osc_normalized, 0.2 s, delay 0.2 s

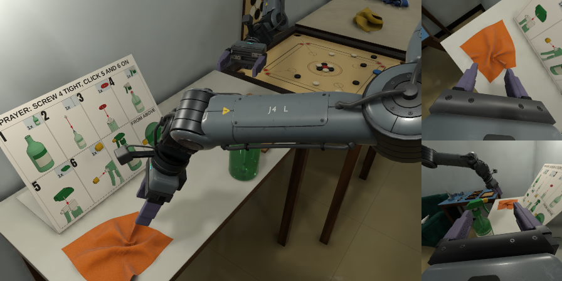R 348 -93 247, 44 90 -4, 90 -44 -4, 92. L 582 303 142, 44 3 -90, 7 -100 0, 60. Base. Camera 473 793 705, -4 -78 -63, -100 5 0

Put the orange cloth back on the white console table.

done
